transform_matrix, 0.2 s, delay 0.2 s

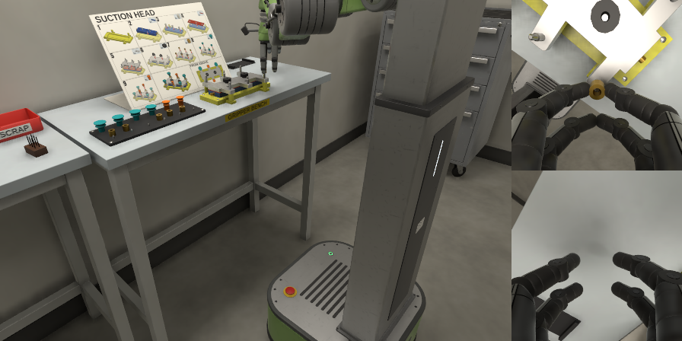R 573 -279 954, 0 0 -100, -64 77 0, 33, tips 19 -24 147, 18 25 147, -18 24 147, -18 -24 147. L 431 -89 937, 0 0 -100, 63 -78 0, 11, tips 18 14 146, 18 -14 146, -18 -6 143, -18 6 143. Base. Camera -378 822 1258, 60 -62 -51, -73 -69 -2
right matrix: -0.766 -0.643 0.003 0.573 -0.643 0.766 0.001 -0.279 -0.003 -0.001 -1.000 0.954; gripper: 0.033; thumb: 0.019 -0.024 0.147; index: 0.018 0.025 0.147; middle: -0.018 0.024 0.147; ring: -0.018 -0.024 0.147
left matrix: 0.779 0.627 -0.002 0.431 0.627 -0.779 0.002 -0.089 -0.001 -0.002 -1.000 0.937; gripper: 0.011; thumb: 0.018 0.014 0.146; index: 0.018 -0.014 0.146; middle: -0.018 -0.006 0.143; ring: -0.018 0.006 0.143
base: 0.000 0.000 0.000

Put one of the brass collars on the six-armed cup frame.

right matrix: -0.766 -0.643 0.002 0.573 -0.643 0.766 0.001 -0.279 -0.003 -0.001 -1.000 0.954
left matrix: 0.779 0.627 -0.001 0.430 0.627 -0.779 0.000 -0.089 -0.001 0.000 -1.000 0.927; gripper: 0.000; thumb: 0.018 0.005 0.142; index: 0.018 -0.001 0.141; middle: -0.018 -0.003 0.141; ring: -0.018 0.003 0.141
